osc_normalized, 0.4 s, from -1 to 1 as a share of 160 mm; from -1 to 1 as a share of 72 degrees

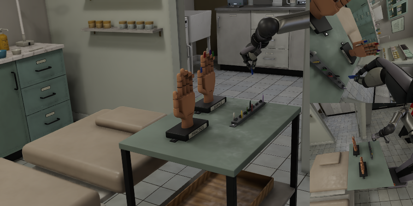R 443 -255 1072, -4 -36 -93, 98 -18 3, 0, tips 13 34 104, 15 43 105, 5 37 54, -8 35 48. Base. Camera -180 1204 1468, 57 -76 -31, -81 -58 -8

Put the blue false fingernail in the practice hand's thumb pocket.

[0.124, 0.553, 0.182, -0.003, -0.017, 0.006, 0.99, 0.006, 0.002, -0.006, 0.000, 0.000, 0.000, 0.000, 0.006, -0.004, 0.000, 0.000, 0.000, 0.000, 0.000, 0.000]
